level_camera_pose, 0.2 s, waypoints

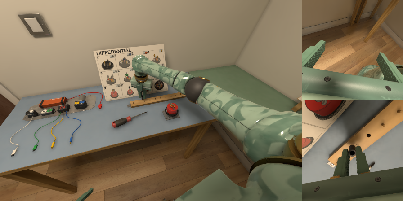R -51 468 504, -1 100 0, 97 1 -25, 15. L -211 625 40, 45 52 73, 88 -9 -47, 110. Base. Camera 1323, 0 71 71, 100 0 0
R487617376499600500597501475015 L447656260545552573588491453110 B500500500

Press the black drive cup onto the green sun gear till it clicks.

R491611374500600500597500475000
